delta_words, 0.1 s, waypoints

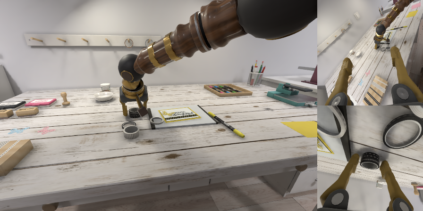R -92 225 490, -10 84 53, -98 1 -20, 57. L -313 -45 186, 55 29 78, 75 24 -62, 100. Camera 250, 0 38 92, 100 0 0

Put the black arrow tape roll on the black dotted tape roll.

R left 1 down 1 near 1 tipleft 1 open 5 L left 1 tipaway 0
